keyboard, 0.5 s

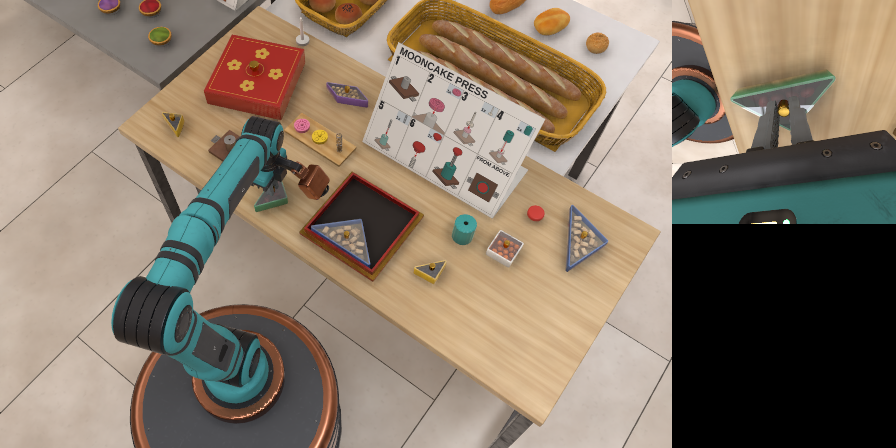R -194 1490 956, 0 100 0, 45 0 89, 14. Base. Camera 1536, -1 87 49, 100 2 0

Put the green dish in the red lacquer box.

> d1 r43 x14
